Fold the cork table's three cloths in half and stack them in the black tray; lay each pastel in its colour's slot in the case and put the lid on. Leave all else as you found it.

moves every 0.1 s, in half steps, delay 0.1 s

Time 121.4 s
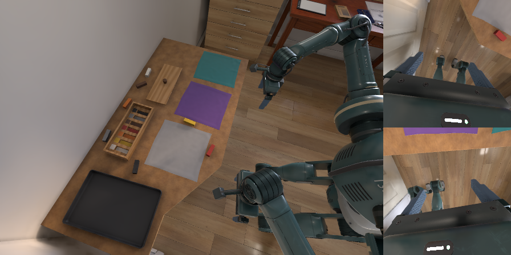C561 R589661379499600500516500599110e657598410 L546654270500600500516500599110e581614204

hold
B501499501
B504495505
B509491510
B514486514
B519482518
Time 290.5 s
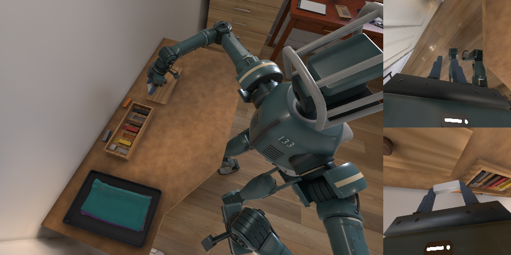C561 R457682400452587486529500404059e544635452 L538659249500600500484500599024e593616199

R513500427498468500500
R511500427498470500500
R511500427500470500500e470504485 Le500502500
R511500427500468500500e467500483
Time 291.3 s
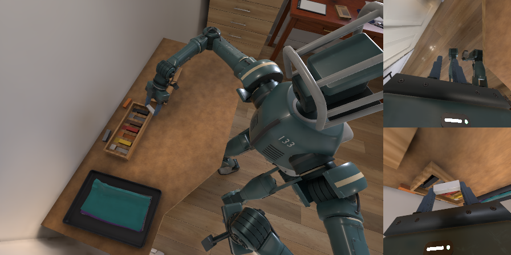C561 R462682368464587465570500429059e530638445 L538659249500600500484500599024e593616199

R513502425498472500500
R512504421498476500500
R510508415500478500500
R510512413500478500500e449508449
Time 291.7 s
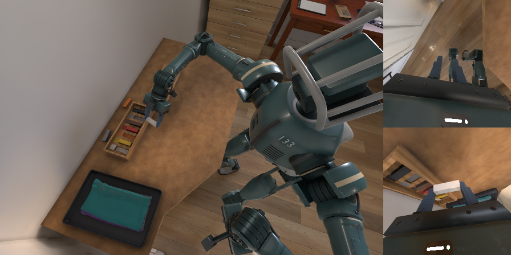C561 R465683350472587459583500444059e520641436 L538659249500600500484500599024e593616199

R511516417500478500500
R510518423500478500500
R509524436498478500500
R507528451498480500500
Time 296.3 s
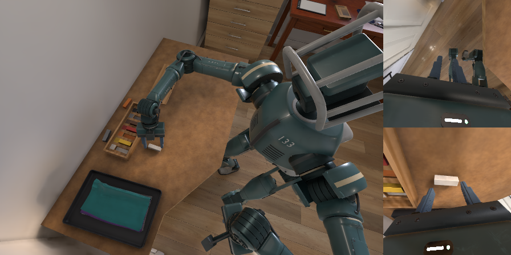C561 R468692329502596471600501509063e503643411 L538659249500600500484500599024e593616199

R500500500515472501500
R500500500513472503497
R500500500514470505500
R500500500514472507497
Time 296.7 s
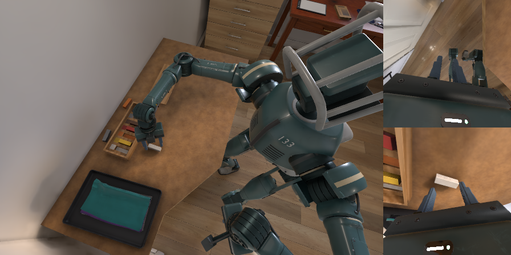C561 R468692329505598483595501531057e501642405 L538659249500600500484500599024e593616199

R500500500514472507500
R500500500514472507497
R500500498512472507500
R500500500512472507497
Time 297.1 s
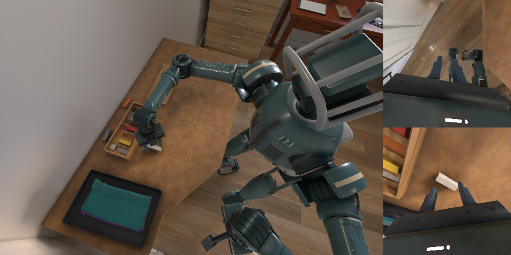C561 R468692329502600494586502551051e499640400 L538659249500600500484500599024e593616199

R500500502514472507500
R500500502514472507497
R500500500510470508500
R500500500511470510500
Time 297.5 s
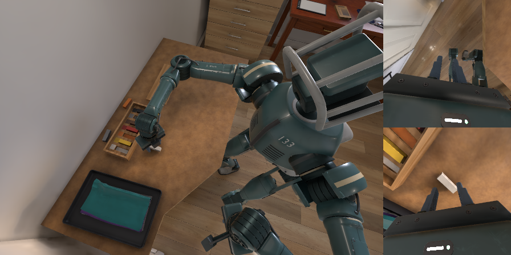C561 R468693329496600503573501569045e498639397 L538659249500600500484500599024e593616199

R500500502509472510500
R500500500507472511497
R500502500507470511500
R500502500507470511500
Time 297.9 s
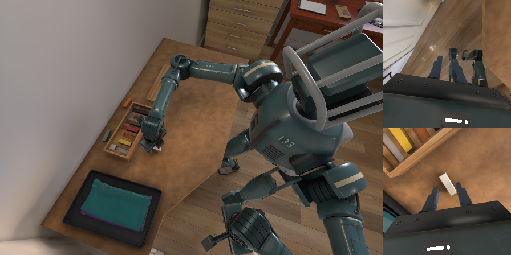C561 R468693329487599507556501583042e498637397 L538659249500600500484500599024e593616199

R500502500507472511500
R500504500507472511497
R500508500506476509500
R498512500503482505500
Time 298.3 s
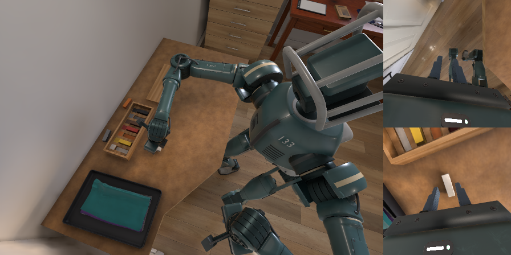C561 R468694329477597509537500593039e498637397 L538659249500600500484500599024e593616199

R498522500502490501500
R500528500
R500518500
hold
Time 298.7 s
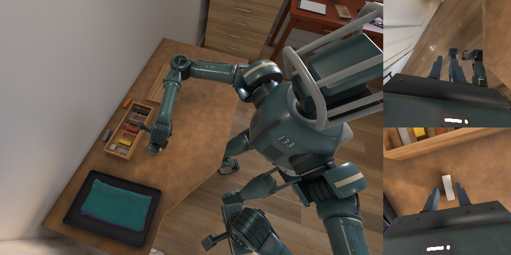C561 R468698329476597509533500594039e498639397 L538659249500600500484500599024e593616199

hold
hold
R502500500500500500497
hold
R500500500500500500497
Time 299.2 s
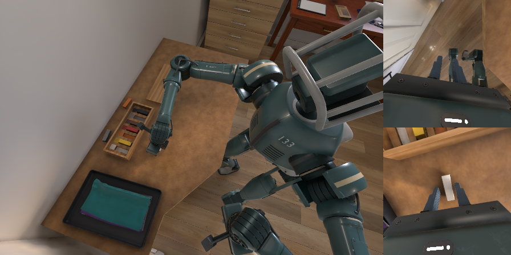C561 R468698329476597509533500594036e498639397 L538659249500600500484500599024e593616199

hold
R500500500500500500497
hold
R500500500500500500497
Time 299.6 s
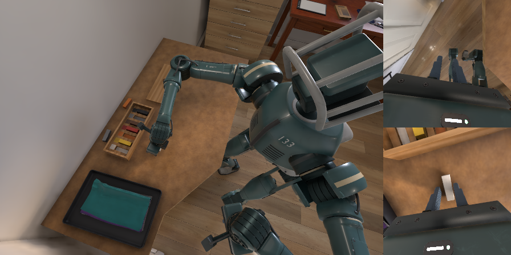C561 R468698329476597509533500594031e498639397 L538659249500600500484500599024e593616199

hold
R500500500500500500497
hold
R500500500500500500497
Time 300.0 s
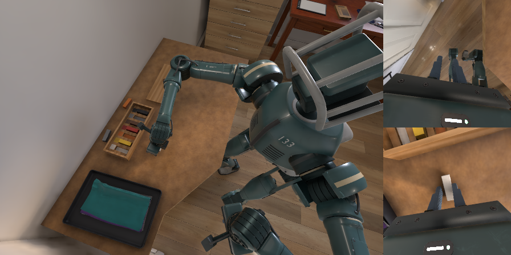C561 R468698329476597509533500594025e498639397 L538659249500600500484500599024e593616199

hold
R500500500500500500497
hold
R500500500500500500497
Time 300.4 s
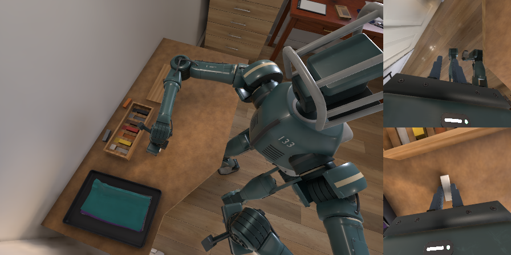C561 R468698329476597509533500594019e498639397 L538659249500600500484500599024e593616199

hold
hold
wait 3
R500488500
R500474500
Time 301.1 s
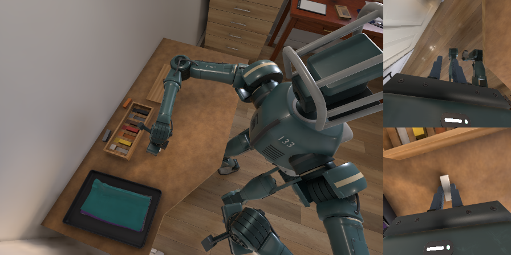C561 R468697329476597509533500594018e498638397 L538659249500600500484500599024e593616199

R498460500e498474500
R494452501
R479450507
R462456511
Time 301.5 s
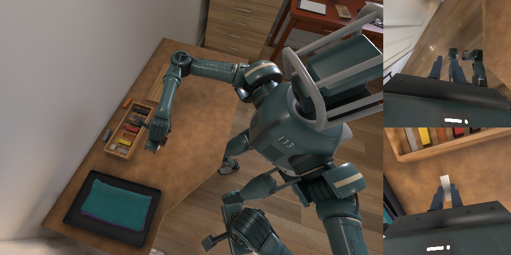C561 R466688330476597509533500594018e498633398 L538659249500600500484500599024e593616199

R448472506
R439488496500500502500
R431496486
R427498479
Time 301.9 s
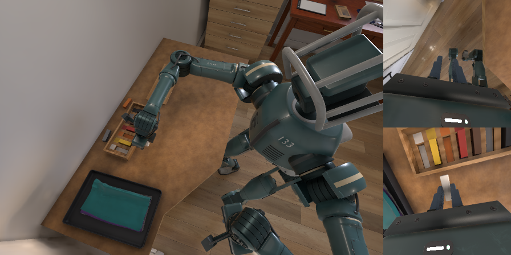C561 R453684329476597509533500594018e497632393 L538659249500600500484500599024e593616199

R425498477
R427498479
R435500487
R447504494
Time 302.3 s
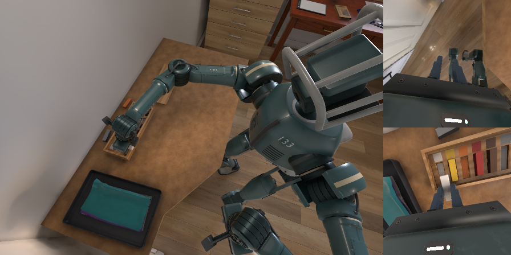C561 R438683325476597509533500594018e496632380 L538659249500600500484500599024e593616199

R463522501
R476540504
R489542505
R498530500
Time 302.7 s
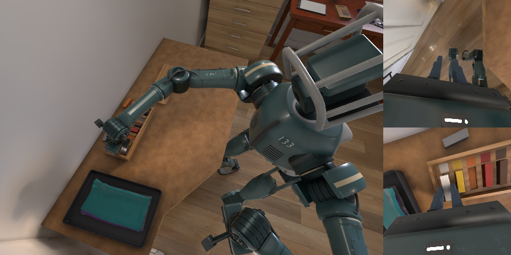C561 R432690326476597509533500594018e496635376 L537659249500600500484500599024e593616199

R500516500
hold
R500500500
hold
hold
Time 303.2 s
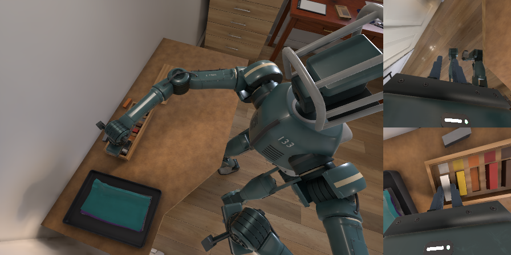C561 R432692326476597509533500594018e496636376 L538659249500600500484500599024e593616199

R500500500
R500502500
R502506501
R502508501
R500508500
R500508500
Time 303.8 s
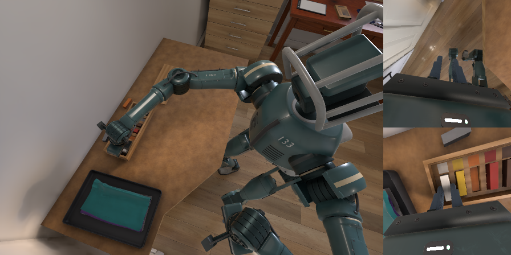C561 R432694326476597509533500594018e496637376 L538659249500600500484500599024e593616199

R500506500
R500504500
R500504500
R500506500
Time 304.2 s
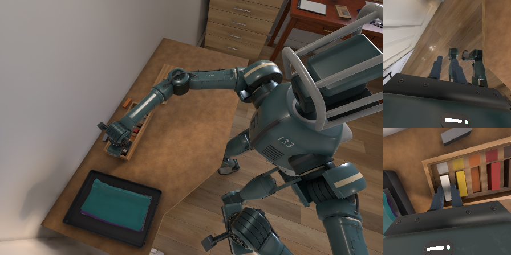C561 R432694326476597509533500594018e496638376 L538659249500600500484500599024e593616199

R500500500
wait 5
R500500500
R500502500
hold
hold
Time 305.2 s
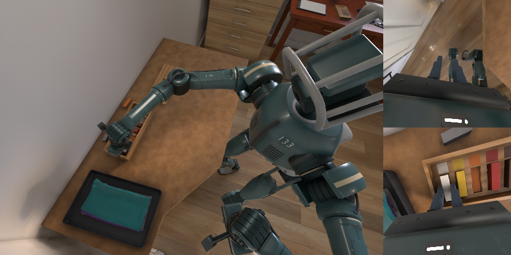C561 R432695326476597509533500594018e496638376 L538659249500600500484500599024e593616199

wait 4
R502500500
hold
R502502500
R500504500
hold
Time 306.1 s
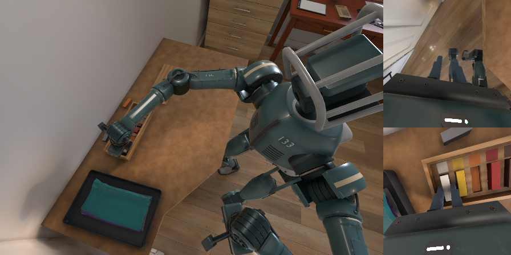C561 R432695326476597509533500594018e496638377 L538659249500600500484500599024e593616199

R500506500
hold
R500500500
hold
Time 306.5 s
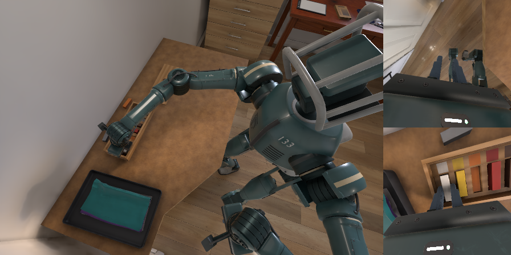C561 R432695326476597509533500594018e496638376 L538659249500600500484500599024e593616199

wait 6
R498500500
hold
R498500499
hold
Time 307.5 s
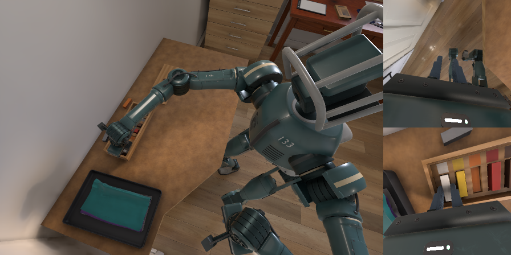C561 R432695326476597509533500594018e496638376 L538659249500600500484500599024e593616199

R498502500
R498504500
R500504500
R500504500
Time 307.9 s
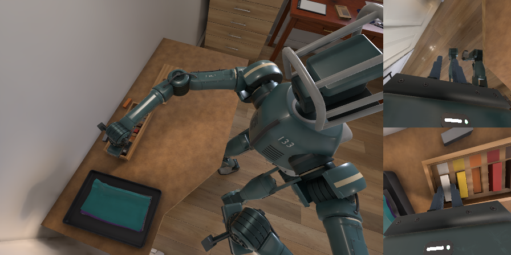C561 R432695326476597509533500594018e496638376 L538659249500600500484500599024e593616199

R500504500
R500504500
R500500500
hold
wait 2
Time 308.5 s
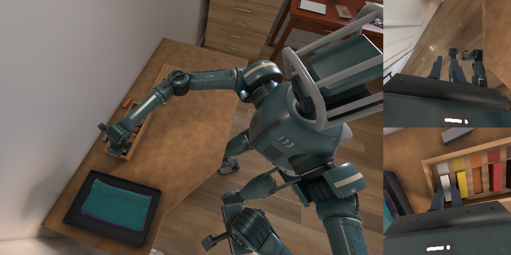C561 R432696326476597509533500594018e496638376 L538659249500600500484500599024e593616199

hold
hold
R500500500500500500506
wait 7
R500484500
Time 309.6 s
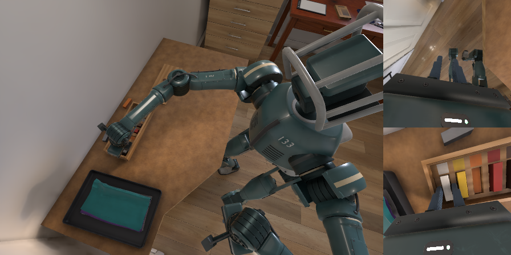C561 R432696326476597509533500594024e496638376 L538659249500600500484500599024e593616199

R500470500
R500460500
R501458506500500502507
R503460530501502504500
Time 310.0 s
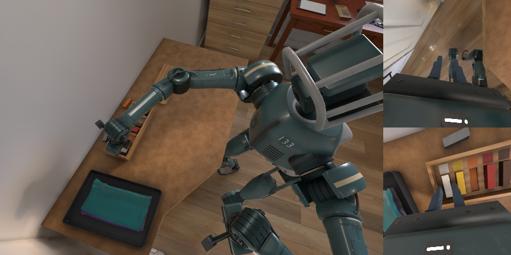C561 R432688326475596509533500594024e496634377 L538659249500600500484500599024e593616199

R505468556501502504514
R503480571501502504500
R501494572501502504507
R499500572501502504500
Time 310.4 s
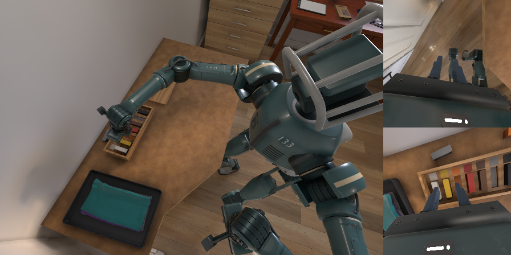C561 R432683340472595510534501594045e497632392 L538659249500600500484500599024e593616199

R497500573503502503507
R496500575
R494500576500502502507
R492500576501502504500
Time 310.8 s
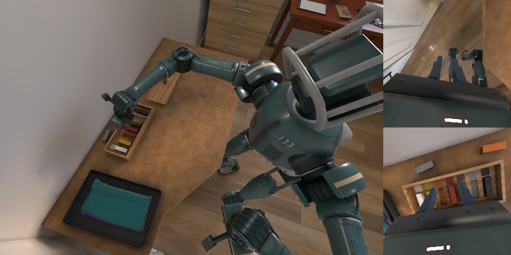C561 R431683357470595511536500593059e500632405 L538659249500600500484500599024e593616199

R490500577501502504507
R489502575502502501500
R489502573502504501507
R490502568501504504500
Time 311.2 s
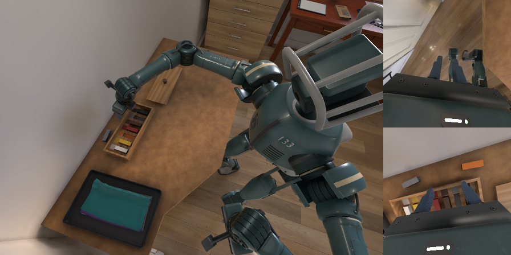C561 R429683374468594513538500593074e504633415 L538659249500600500484500599024e593616199

R491500564501502504507
R492500560
R493506555502502501500
R492520545
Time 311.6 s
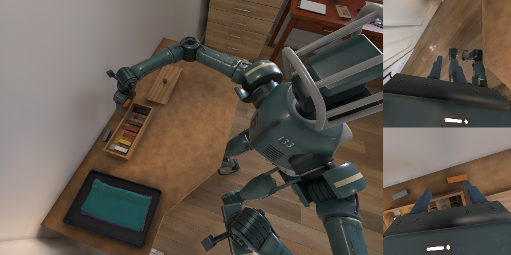C561 R427684387466593514539500592081e508633421 L538659249500600500484500599024e593616199

R494534534500500502500
R498538525
R498530517
R498516509
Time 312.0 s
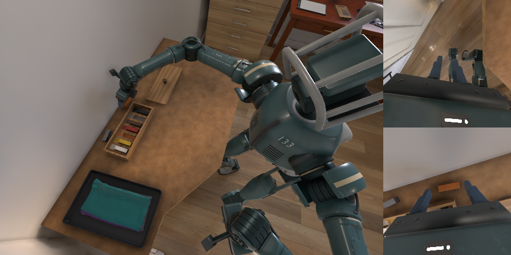C561 R426691393465593514539500592081e509636424 L538659249500600500484500599024e593616199

hold
hold
R502504500
R502510500500502500500
R502514500
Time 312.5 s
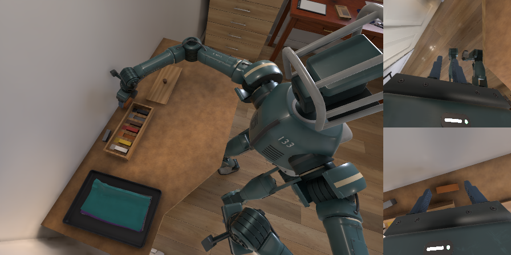C561 R426692393465593515539500592081e509637424 L538659249500600500484500599024e593616199

R500518500
R500520500
R500520500
R500514500
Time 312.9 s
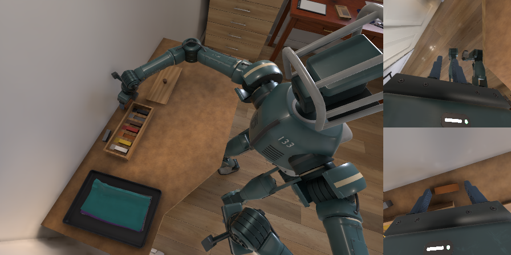C561 R426696393465593515540500592081e509638424 L538659249500600500484500599024e593616199

R500510500
R502506500
hold
hold
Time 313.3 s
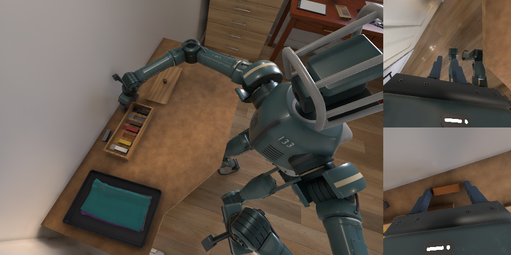C561 R426698393465593515540500592081e509639424 L538659249500600500484500599024e593616199

hold
R500500500500502498497
hold
R498500500500500500497
hold
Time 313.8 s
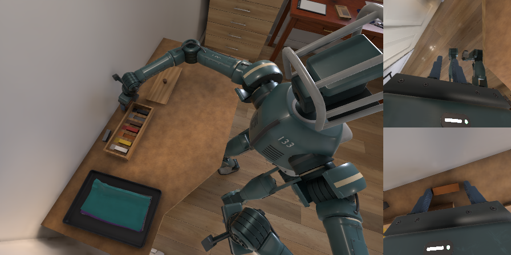C561 R426698393466593515540500591075e509639423 L538659249500600500484500599024e593616199

R500500500500500500497
hold
R500500500500500500497
R500500500
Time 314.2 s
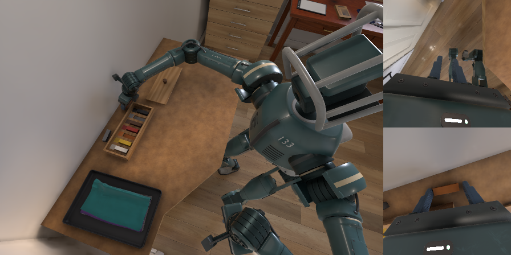C561 R426698393466593515540500592069e509639423 L538659249500600500484500599024e593616199

R500500500500500500497
hold
R500500500500500500497
hold
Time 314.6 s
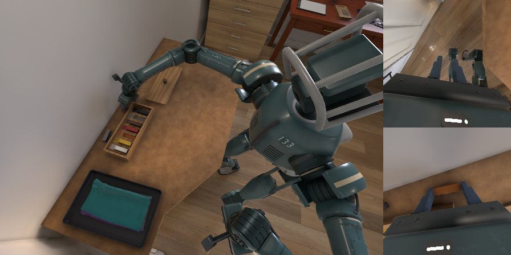C561 R426698393466593515540500592063e509639423 L538659249500600500484500599024e593616199

R500500500500500500497
hold
R500500500500500500497
hold
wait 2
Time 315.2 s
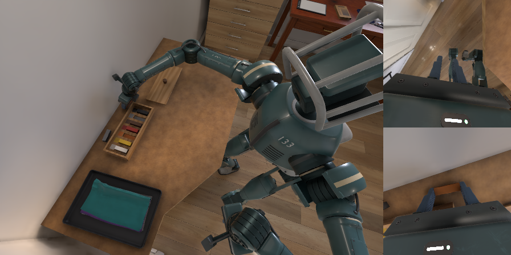C561 R426698393466593515540500592059e509639423 L538659249500600500484500599024e593616199

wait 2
R500486500
R502472500
R504460499
R507452496500502500500
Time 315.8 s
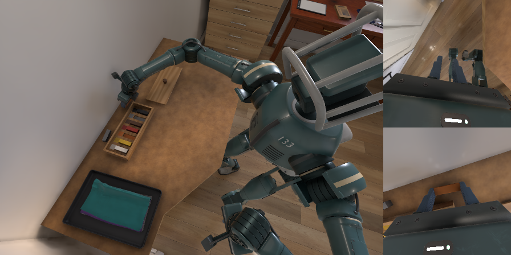C561 R427693393466593515540500592059e509637424 L538659249500600500484500599024e593616199

R519448483500506500500
R532454472500512502500
R537472466502520501500
R536488469502528500500
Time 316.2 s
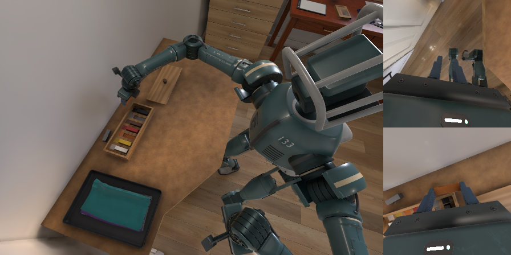C561 R433684388466592518549500587059e510634425 L538659249500600500484500599024e593616199

R533498467500532498500e490492484
R531498468500534500500e489490482
R531498468500534500500
R531500468500532500500
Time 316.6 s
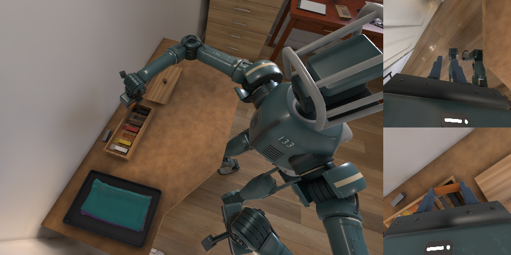C561 R440683381473592526569500572059e507632421 L538659249500600500484500599024e593616199

R531498466500532500500
R531498466500532500500
R531500466500532500500
R531500466500534500500
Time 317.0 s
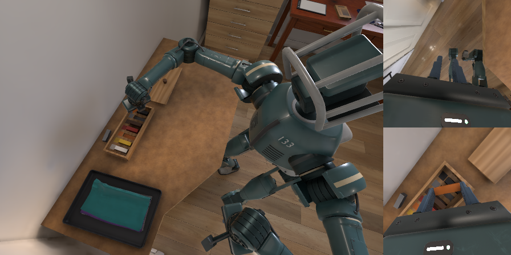C561 R447683374480592532584500554059e504632415 L538659249500600500484500599024e593616199

R531500466500534500500
R530500464500532500500
R530500462500532500500
R532500461500534500500e488492468
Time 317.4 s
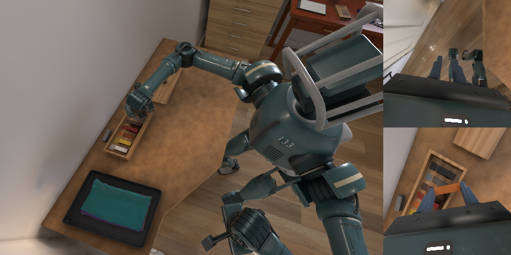C561 R454683366488592536595500530059e501633408 L538659249500600500484500599024e593616199

R535502459500534500500e490476467
R538502454500532500500e492468465
R541506447500532500500e490474457
R540510445498534500500e489482455
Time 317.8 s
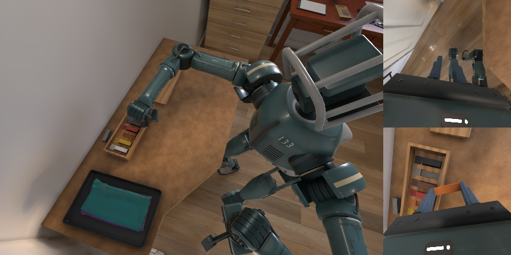C561 R462684355498592538600500506059e499627400 L538659249500600500484500599024e593616199

R539516447498534500500e492484459
R538518452500532500500e494488460
R533522457500532500500
R525524467500532500500
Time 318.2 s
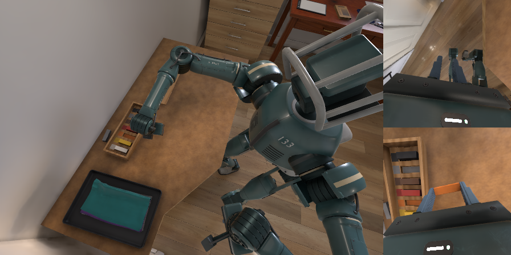C561 R470688344507593537598500480059e498625391 L538659249500600500484500599024e593617199

R514528482500524500500
R506534492500516500500
R501534498
R500532500
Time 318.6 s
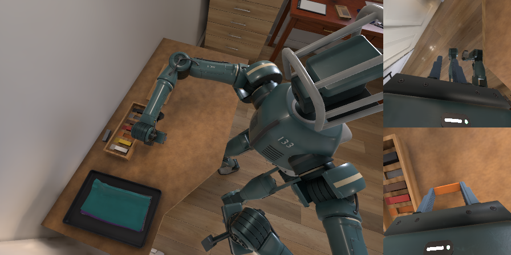C561 R472695342512592536595500467059e497629389 L538659249500600500484500599024e593616199

R500518500
R500506500
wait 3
R500502500
R500504500
